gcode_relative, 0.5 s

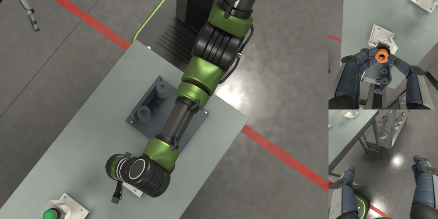R 547 -338 141, 70 36 -61, 47 -88 2, 126, tips 0 -75 146, 12 74 147, -12 74 147. L 697 239 190, 0 0 -100, 30 -95 0, 19, tips 0 17 144, 12 -19 146, -12 -19 146. Base. Camera 690 358 1309, -17 -12 -98, -59 81 0

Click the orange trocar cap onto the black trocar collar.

T1 G91 G1 X-0.5 Y-0.2 Z0.2
T2 G91 G1 X-0.3 Y-0.4 Z-12.1 A0.0 B0.0 C0.0 S3.9
T2 M100 (index) 0.0 1.0 -0.9
